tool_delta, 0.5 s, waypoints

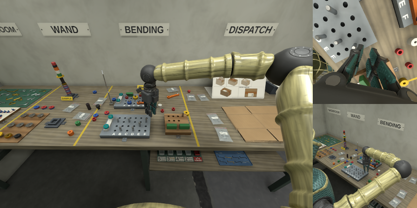R -34 450 526, -1 100 1, 72 0 70, 19. Base. Head 7 37. Camera 1322, 0 60 80, 100 0 0

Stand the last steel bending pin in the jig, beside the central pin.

R400661503500500500500 B500500500
